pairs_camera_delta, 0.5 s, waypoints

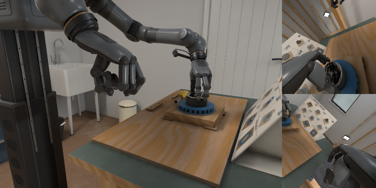R -48 5 406, 1 96 27, 96 6 -26, 9, tips 17 29 107, 25 64 109, 6 44 75, -13 40 67. L 226 -3 783, 0 97 26, -7 -26 96, 93, tips 16 9 123, 28 -100 126, 6 -103 125, -13 -40 67. Base. Camera 319, 0 -96 -27

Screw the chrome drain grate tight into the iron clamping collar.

R: position x=+0 y=+0 z=-1 grip=+1 thumb thumb_x=+0 thumb_y=+0 thumb_z=+0 index index_x=+0 index_y=+0 index_z=+0 middle middle_x=+0 middle_y=+0 middle_z=+0 ring ring_x=+0 ring_y=-1 ring_z=+0 | L: position x=+1 y=+0 z=+0 rotation rx=-1.4 ry=-57.6 rz=-16.6 grip=+1 thumb thumb_x=+0 thumb_y=+0 thumb_z=+0 index index_x=+0 index_y=-3 index_z=-1 middle middle_x=+0 middle_y=+0 middle_z=+0 ring ring_x=+0 ring_y=+0 ring_z=+0 | base forward=+0 left=+0 turn_left=-0.1
